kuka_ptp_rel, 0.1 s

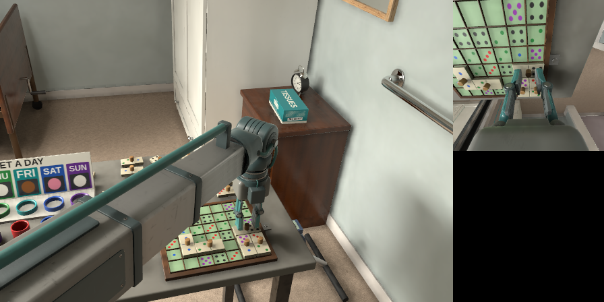R joints 76 85 116 127 0 -85 -47, 221 -680 845, 0 0 -100, -48 -88 0, 26. Torso joints 645. Base. Camera -230 -140 1485, 59 -60 -54, -69 -72 4

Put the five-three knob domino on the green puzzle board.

PTP_REL {A1 -0.21, A2 0.45, A3 3.3, A4 3.3, A5 -0.01, A6 -0.47, A7 0.21}
